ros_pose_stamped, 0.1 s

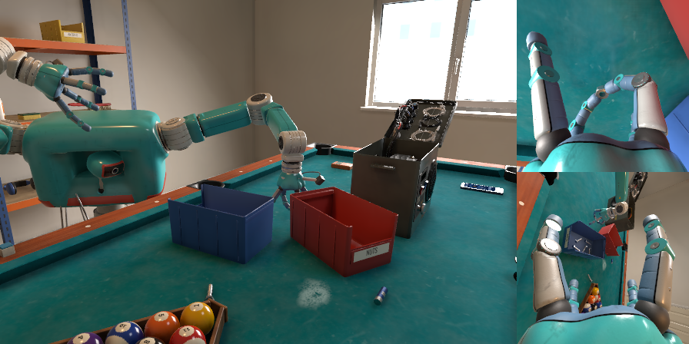R 448 116 375, -19 87 -45, 88 36 31, 126, tips 0 -73 123, 72 0 123, 0 72 123, -72 0 123. L 370 619 28, 0 0 -100, 96 27 0, 12, tips 0 13 111, 87 0 116, 0 -13 111, -83 0 118. Camera 1338 349 433, -95 17 -27, 17 99 0
right_pose: {position: {x: 0.4477, y: 0.1163, z: 0.3749}, orientation: {x: -0.405, y: -0.749, z: -0.396, w: 0.344}}
right_gripper: {position: 0.1261}
right_thumb: {thumb_x: 0.0000, thumb_y: -0.0725, thumb_z: 0.1232}
right_index: {index_x: 0.0724, index_y: 0.0000, index_z: 0.1233}
right_middle: {middle_x: 0.0000, middle_y: 0.0724, middle_z: 0.1233}
right_ring: {ring_x: -0.0724, ring_y: 0.0000, ring_z: 0.1233}
left_pose: {position: {x: 0.3697, y: 0.6191, z: 0.0281}, orientation: {x: 0.606, y: 0.795, z: -0.001, w: 0.000}}
left_gripper: {position: 0.0122}
left_thumb: {thumb_x: 0.0000, thumb_y: 0.0130, thumb_z: 0.1106}
left_index: {index_x: 0.0871, index_y: 0.0000, index_z: 0.1161}
left_middle: {middle_x: 0.0000, middle_y: -0.0126, middle_z: 0.1110}
left_ring: {ring_x: -0.0827, ring_y: 0.0000, ring_z: 0.1182}

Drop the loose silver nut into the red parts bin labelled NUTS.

right_pose: {position: {x: 0.4477, y: 0.1163, z: 0.3748}, orientation: {x: -0.405, y: -0.749, z: -0.396, w: 0.344}}
left_pose: {position: {x: 0.3697, y: 0.6198, z: 0.0377}, orientation: {x: 0.606, y: 0.795, z: -0.001, w: 0.000}}
left_gripper: {position: 0.0000}
left_thumb: {thumb_x: 0.0000, thumb_y: 0.0095, thumb_z: 0.1087}
left_index: {index_x: 0.0878, index_y: 0.0000, index_z: 0.1155}
left_middle: {middle_x: 0.0000, middle_y: -0.0067, middle_z: 0.1077}
left_ring: {ring_x: -0.0787, ring_y: 0.0000, ring_z: 0.1202}
